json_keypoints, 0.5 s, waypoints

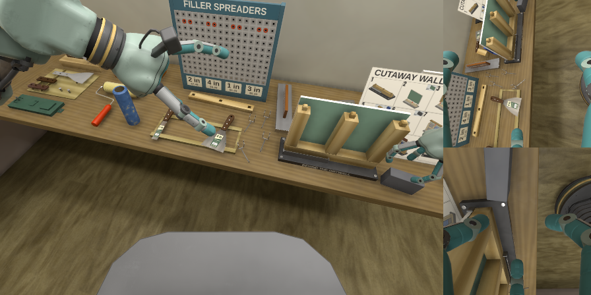R 460 -557 152, 8 12 -99, -64 76 5, 75, tips 0 -46 146, 40 23 147, -39 22 146. L 423 37 440, 22 -71 -67, -97 -20 -10, 142, tips 0 82 147, 71 -41 147, -71 -41 147. Base. Head 0 52. Camera 101 -2 690, 62 0 -79, 0 -100 0
{"right": {"points": [450.5, -571.5, 270.2, 490.4, -593.1, 149.3, 429.0, -520.3, 153.7], "thumb": [0.0, -46.0, 146.4], "index": [39.8, 23.1, 146.7], "middle": [-39.1, 22.5, 146.3]}, "left": {"points": [397.2, 122.5, 520.4, 344.3, 20.9, 431.9, 502.2, 53.7, 448.3], "thumb": [0.0, 82.0, 146.6], "index": [71.1, -41.0, 146.5], "middle": [-71.1, -41.0, 146.5]}, "base": [0.0, 0.0, 0.000], "head": [0.000, 0.899]}

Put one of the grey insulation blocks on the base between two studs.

{"right": {"points": [459.4, -593.2, 233.3, 505.1, -633.0, 119.3, 419.2, -592.2, 110.6], "thumb": [0.0, -44.9, 146.4], "index": [38.3, 22.1, 146.6], "middle": [-37.7, 22.0, 146.2]}, "base": [0.0, 0.1, 0.000]}
